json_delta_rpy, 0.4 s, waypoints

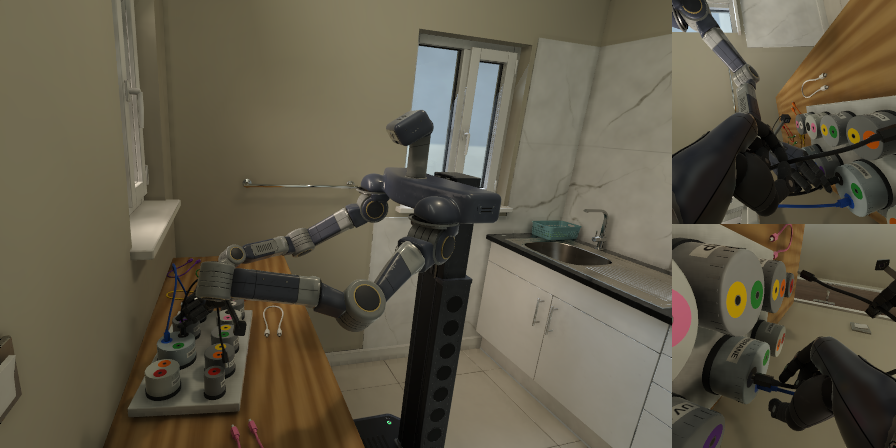R 723 40 954, 82 17 -54, -20 98 0, 13, tips 15 27 124, 15 66 125, 6 44 74, -10 40 66, -21 39 60. L 630 153 1052, 49 -59 -65, 77 64 0, 0, tips 18 -40 107, 19 -53 109, 7 -45 63, -10 -43 56, -22 -42 51. Base. Camera 604 1044 1504, -28 -92 -26, -96 28 6

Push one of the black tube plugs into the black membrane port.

{"right": {"position": {"x": -7.7, "y": 2.2, "z": 0.0}, "grip": 0.03, "thumb": {"thumb_x": 0.1, "thumb_y": 6.7, "thumb_z": 0.0}, "index": {"index_x": 1.1, "index_y": -7.7, "index_z": 0.1}, "middle": {"middle_x": -0.1, "middle_y": 0.1, "middle_z": -0.5}, "ring": {"ring_x": -0.1, "ring_y": -0.1, "ring_z": 0.0}, "little": {"little_x": 0.8, "little_y": 0.2, "little_z": -0.8}}, "left": {"position": {"x": 0.1, "y": -0.5, "z": -0.1}, "grip": 0.01, "thumb": {"thumb_x": 4.1, "thumb_y": -25.5, "thumb_z": -20.4}, "index": {"index_x": 5.9, "index_y": 25.2, "index_z": -21.3}, "middle": {"middle_x": 0.0, "middle_y": 0.0, "middle_z": -0.1}, "ring": {"ring_x": 0.0, "ring_y": 0.4, "ring_z": 0.1}, "little": {"little_x": 0.8, "little_y": 1.2, "little_z": 1.0}}, "base": {"forward": 0.0, "left": -0.7, "turn_left": 0.0}}
